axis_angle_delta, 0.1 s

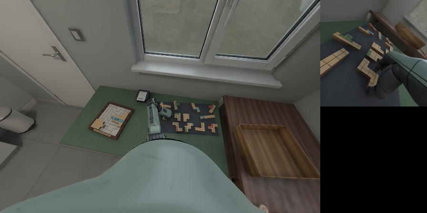R 616 18 29, 0 0 -100, -2 -100 0, 31, tips 19 21 149, 19 90 150, 8 52 82, -13 48 73. Base. Camera 102 9 941, 57 7 -82, 13 -99 0

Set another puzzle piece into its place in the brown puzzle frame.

position: 0.0 0.0 0.1; gripper: 1.6; thumb: 0.1 2.3 -0.4; index: 0.3 -2.2 -0.4; middle: 0.0 0.0 -0.4; ring: 0.0 0.1 -0.3
base: 0.0 0.0 0.0
